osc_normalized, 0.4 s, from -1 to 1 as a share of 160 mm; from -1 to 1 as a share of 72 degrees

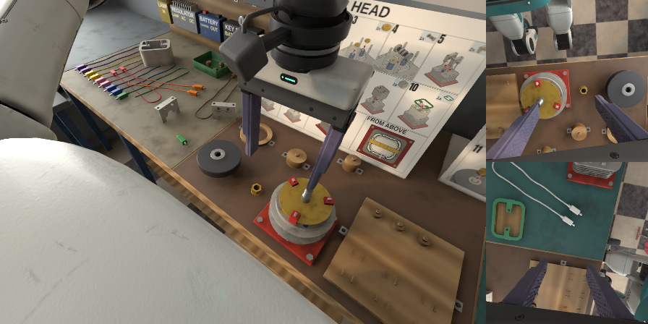R 363 -220 992, 0 0 -100, -100 1 0, 70. L 341 134 986, 1 -1 -100, -3 100 -1, 100. Base. Camera 130 47 1254, 50 39 -77, 61 -79 0

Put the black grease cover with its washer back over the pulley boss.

[0.000, 0.000, 0.000, 0.000, 0.000, 0.000, -0.09, 0.037, 0.670, -0.210, 0.005, 0.002, 0.000, -0.77, 0.000, 0.000, 0.000]
